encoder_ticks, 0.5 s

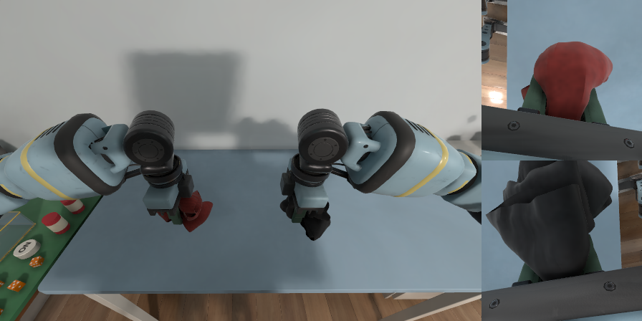R joints 107 34 -76 113 87 -101 -11, 441 -128 972, 0 0 -100, -100 2 0, 24. L joints 106 37 -75 115 88 -102 -15, 438 144 969, -1 0 -100, 100 -2 -1, 24. Torso joints 421. Base. Head 0 40. Camera 191 0 1339, 77 0 -64, 0 -100 0
3266,2440,1184,3339,3043,895,1922,24,3258,2471,1190,3354,3047,893,1882,24,421,0,0,2048,2049,2503

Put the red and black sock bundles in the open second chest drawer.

3267,2438,1184,3337,3043,894,1921,22,3258,2472,1190,3353,3047,893,1881,22,421,-5,-14,2048,2048,2503
